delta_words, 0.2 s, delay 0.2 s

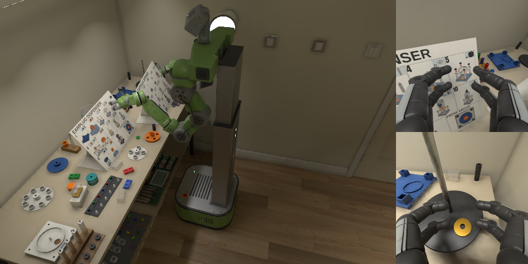R -423 1096 2008, -88 47 8, 9 0 100, 44, tips 18 -30 130, 18 30 130, -18 30 130, -18 -30 130. L -511 922 1384, -72 45 52, 58 0 81, 40, tips 18 28 147, 18 -28 147, -18 -28 147, -18 28 147. Base. Camera 1150, -1 64 77, 100 1 0

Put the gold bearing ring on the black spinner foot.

R down 21 tipaway 0 open 1t500500500i500500500m500500500r500500500 L tipaway 0t500500500i500499500m500499500r500501500 B500500500
